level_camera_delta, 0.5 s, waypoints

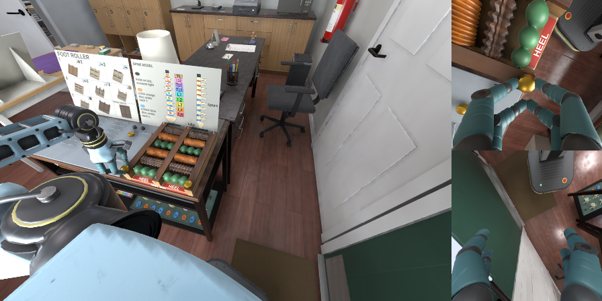R 397 289 -22, 0 100 0, -74 0 67, 112, tips 19 -66 131, 19 66 131, -19 66 131, -19 -66 131. L -388 481 335, -1 100 -1, 12 -1 -99, 19, tips 18 17 130, 19 -18 131, -19 -6 127, -19 6 127. Base. Head 33 49. Camera 552, 0 75 66, 100 0 0

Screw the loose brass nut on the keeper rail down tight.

R500500499 L500498499500499500515t500508500i500492500m500486502r500514502 B500500500
